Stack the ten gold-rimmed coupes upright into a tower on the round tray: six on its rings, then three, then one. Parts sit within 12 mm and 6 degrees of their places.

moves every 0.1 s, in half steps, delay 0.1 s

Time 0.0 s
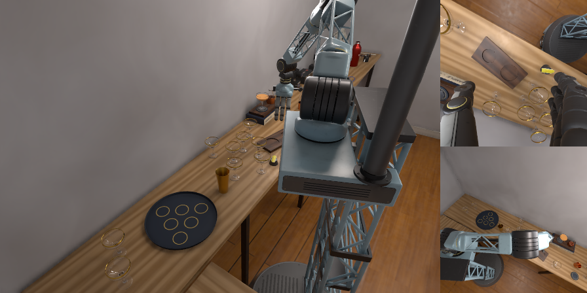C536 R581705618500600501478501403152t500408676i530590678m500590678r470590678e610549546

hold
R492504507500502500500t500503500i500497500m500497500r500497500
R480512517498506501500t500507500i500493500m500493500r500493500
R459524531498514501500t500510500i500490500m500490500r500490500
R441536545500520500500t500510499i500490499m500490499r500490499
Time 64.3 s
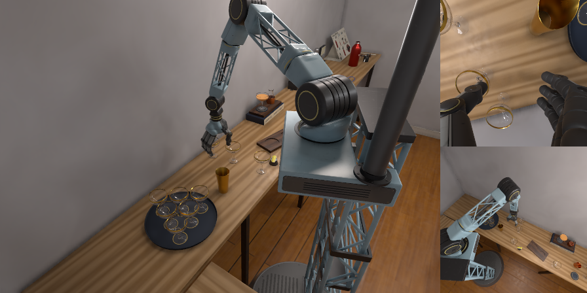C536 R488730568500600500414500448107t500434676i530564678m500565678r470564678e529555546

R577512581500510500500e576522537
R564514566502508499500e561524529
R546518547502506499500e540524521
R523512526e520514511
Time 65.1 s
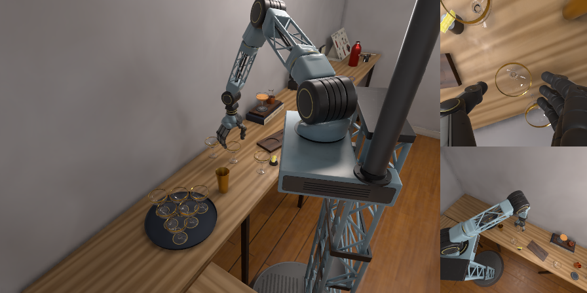C536 R504734585500600500411500455107t500434676i530564678m500565678r470564678e543560553

R500524500
R500540500
R500546500t500502500i500498500m500498500r500497500
R501546498t500505500i500494500m500494500r500494500
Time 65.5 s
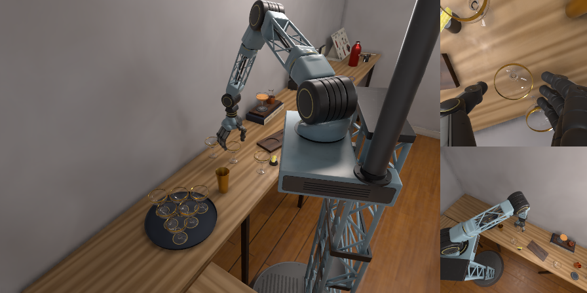C536 R504739585500600499411500455107t500434676i530564678m500565678r470564678e542566555

R500536500t500509500i500491500m500491500r500490500
R500520500t500511500i500489500m500490500r500489500
R500506500i500495500m500489500r500494500
Rt500497500i500495500m500495500r500494500
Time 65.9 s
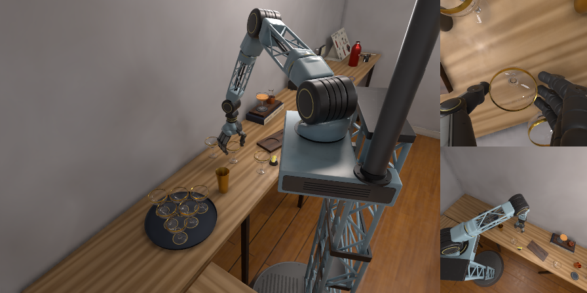C536 R504746585500600500411500455090t500442676i530554678m500556678r470554678e540571556

Ri500499500m500499500r500499500
R500500500t500501500i500498500m500498500r500498500
Rt500507500i500496500m500496500r500497500
Rt500508500m500495500r500496500
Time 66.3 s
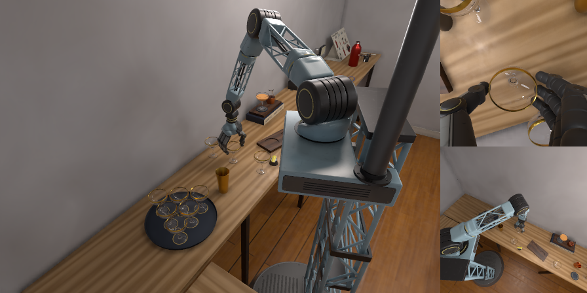C536 R504746585500600500411500455091t500440676i530552678m500554678r470551678e540571556

Rt500510500i500493500m500491500r500493500
R500496500i500494500m500490500r500494500
R499480498t500509500i500494500m500489500r500495500
R499456498t500510500m500489500
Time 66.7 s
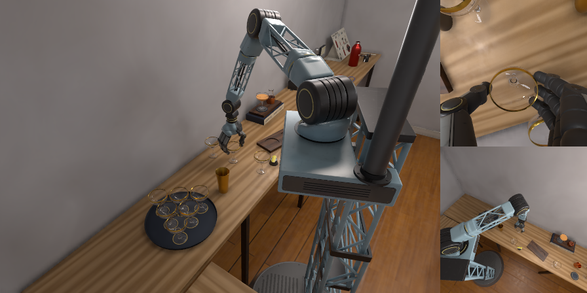C536 R504745585500600500411500455087t500443676i530548678m500554678r470546678e540570555

R497426497
R495402491500498500500
R493388483500496500500
R488388474500494500500
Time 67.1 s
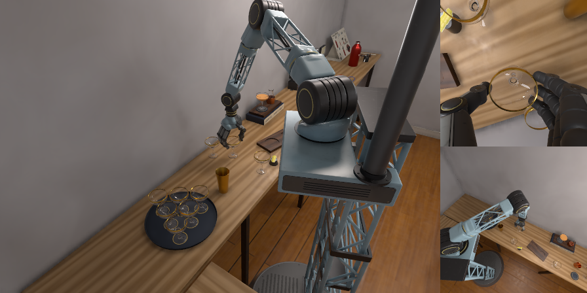C536 R503730584500600500411500454087t500443676i530547678m500553678r470545678e543554551

R480394462500492500500
R472406448498488499500
R461428426498484499500
R454454412498482501500
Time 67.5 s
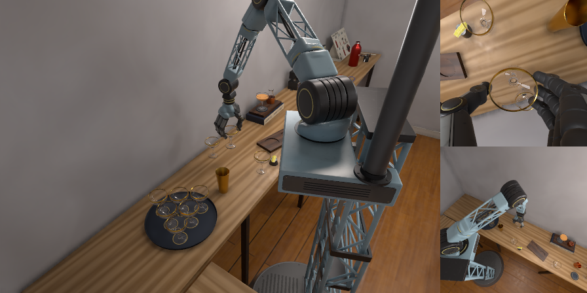C536 R499709576500600500414500448087t500443676i530547678m500553678r470545678e543537542

R449478401500480500500
R446494399499478498500e443480463
R446502397499478498500e439486464
R448504399498478501500e436488461
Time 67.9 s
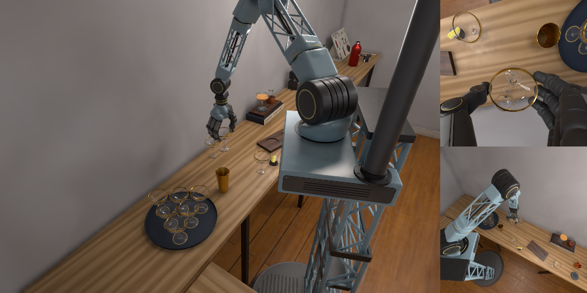C536 R488705556500600501423501436087t500443676i530547678m500553678r470545678e531531533

R448502399498478501500e430488455
R446500397500478500500e430490450
R446500397500478500500e429492446
R448502399498478501500e430494444
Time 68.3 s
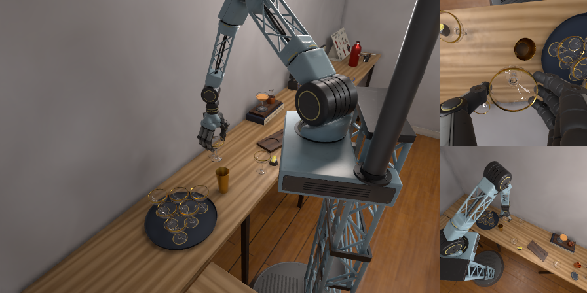C536 R477706535500600501434500425087t500443676i530547678m500553678r470545678e516528523

R448502399498478501500e432496443
R446502397499478498500e434498441
R446500397500478500500e435498438
R446502397500478500500e439500437
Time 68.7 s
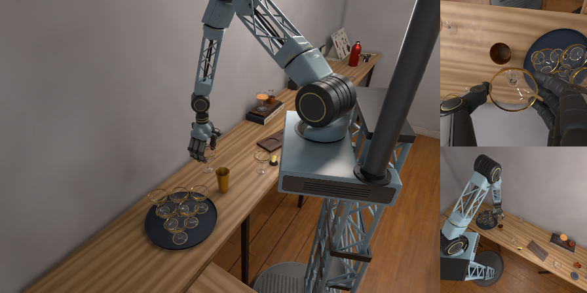C536 R466707514500600500446500416087t500443676i530547678m500553678r470545678e502528510

R448500399500478500500e443500436
R448502399500478500500e447504437
R446500399498478501500
R446502397498478501500
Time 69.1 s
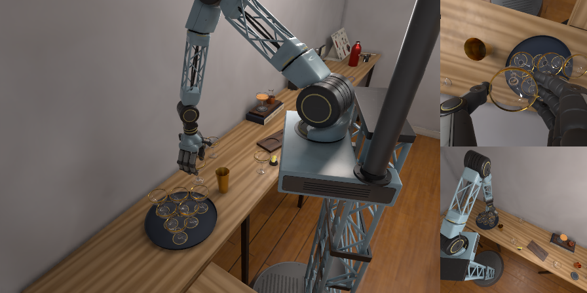C536 R456707493500600500460500408087t500443676i530547678m500553678r470545678e491528497

R446502399500478500500
R448502399500478500500
R448502399500478500500
R452502406498480501500
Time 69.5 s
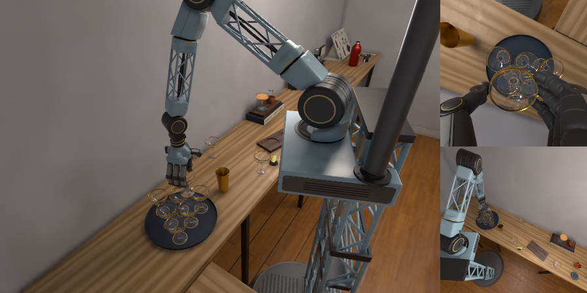C536 R445708472500600500475500403087t500443676i530547678m500553678r470545678e482530485

R461500426499484502500
R472500448501490502500
R485498473500494500500
R495498489
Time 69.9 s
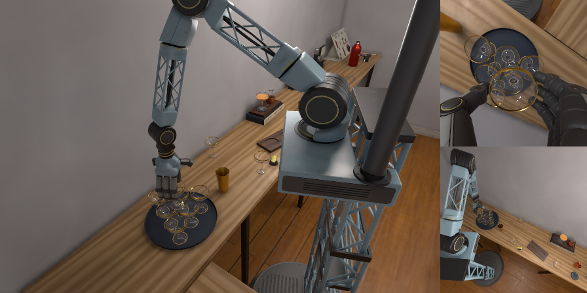C536 R437708458500600500485500401087t500443676i530547678m500553678r470545678e477532478

hold
R503500503
hold
hold
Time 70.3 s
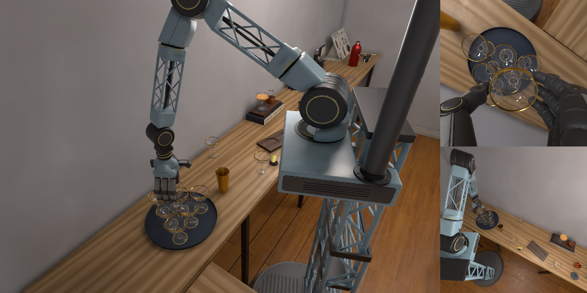C536 R437708458500600500485500401087t500443676i530547678m500553678r470545678e477532478

R500510500
R499524498
R499534496
R497532497
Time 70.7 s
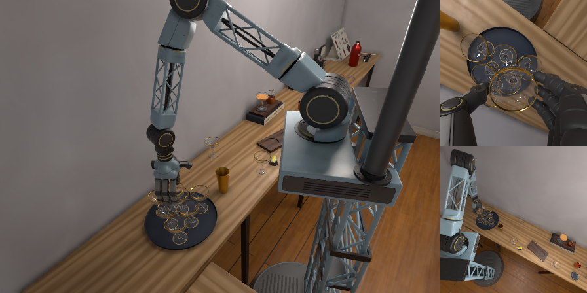C536 R437711457500600500485500401087t500443676i530547678m500553678r470545678e475535477

R500524500
R500516500t500508500i500497500m500492500r500498500
R500508500t500503500i500499500m500497500r500499500
Rt500499500i500501500m500501500r500501500
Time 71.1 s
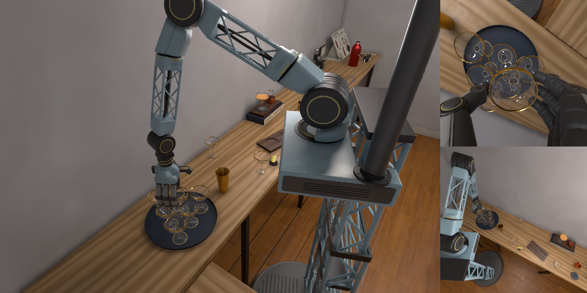C536 R437716457500600500485500401087t500443676i530547678m500553678r470545678e473538476

hold
Rt500499500i500501500m500501500r500501500
Rt500499500i500502500m500501500r500502500
Rt500497500i500504500m500503500r500504500
